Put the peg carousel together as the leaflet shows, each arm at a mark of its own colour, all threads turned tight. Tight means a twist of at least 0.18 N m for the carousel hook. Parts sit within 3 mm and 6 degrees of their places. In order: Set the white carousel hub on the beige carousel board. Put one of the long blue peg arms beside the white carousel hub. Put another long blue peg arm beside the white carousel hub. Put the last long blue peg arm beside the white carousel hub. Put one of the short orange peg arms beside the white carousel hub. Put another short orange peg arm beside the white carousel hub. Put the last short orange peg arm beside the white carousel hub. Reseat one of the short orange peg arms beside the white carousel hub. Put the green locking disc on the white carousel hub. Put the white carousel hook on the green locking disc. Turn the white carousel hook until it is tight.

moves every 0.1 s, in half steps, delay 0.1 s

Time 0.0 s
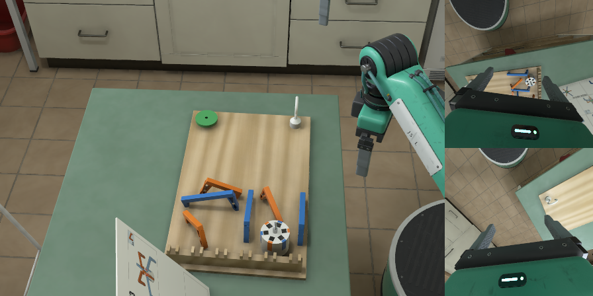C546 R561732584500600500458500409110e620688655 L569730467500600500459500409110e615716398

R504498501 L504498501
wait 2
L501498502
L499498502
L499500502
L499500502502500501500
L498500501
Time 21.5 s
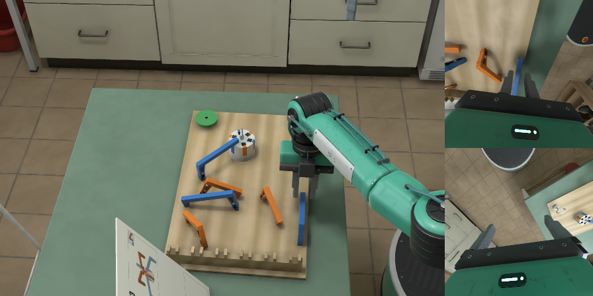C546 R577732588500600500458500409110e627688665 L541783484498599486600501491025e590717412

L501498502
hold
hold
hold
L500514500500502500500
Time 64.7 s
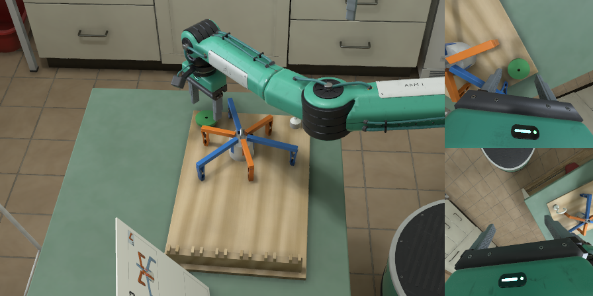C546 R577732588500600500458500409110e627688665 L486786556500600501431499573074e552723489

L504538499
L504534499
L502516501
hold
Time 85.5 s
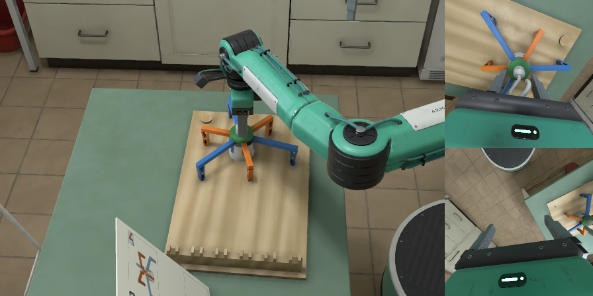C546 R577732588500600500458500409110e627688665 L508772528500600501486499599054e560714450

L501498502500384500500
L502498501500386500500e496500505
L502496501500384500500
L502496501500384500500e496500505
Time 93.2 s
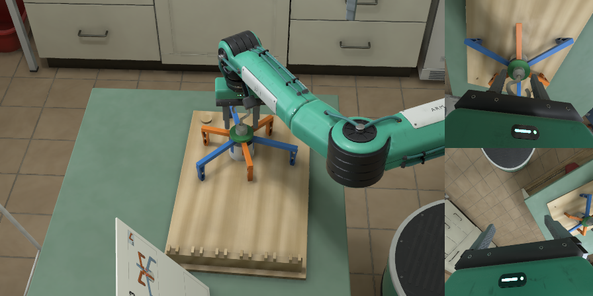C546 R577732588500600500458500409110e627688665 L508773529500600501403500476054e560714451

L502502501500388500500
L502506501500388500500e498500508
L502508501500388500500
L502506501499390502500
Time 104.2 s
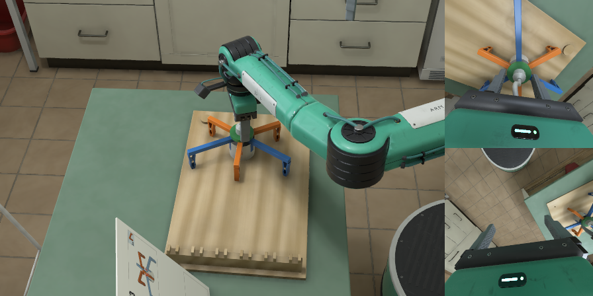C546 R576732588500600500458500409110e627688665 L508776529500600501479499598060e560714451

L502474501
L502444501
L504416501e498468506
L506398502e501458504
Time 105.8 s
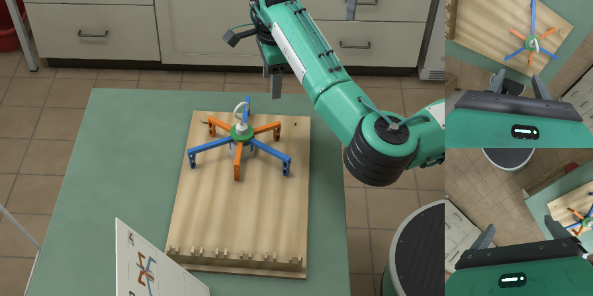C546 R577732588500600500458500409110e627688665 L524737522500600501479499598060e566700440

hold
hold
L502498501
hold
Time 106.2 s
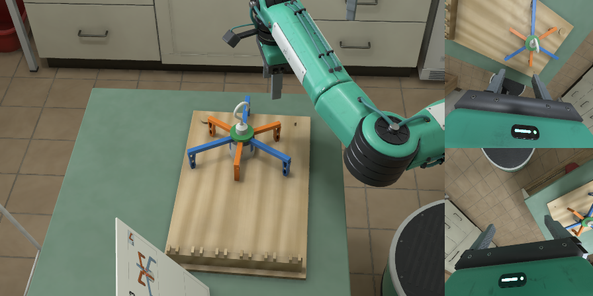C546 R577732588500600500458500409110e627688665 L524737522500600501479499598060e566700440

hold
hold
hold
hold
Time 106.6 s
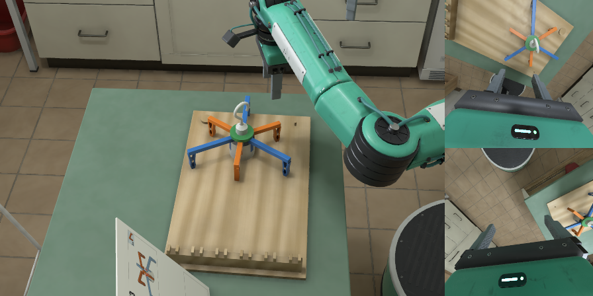C546 R577732588500600500458500409110e627688665 L524737521500600501479499598060e566700440

done
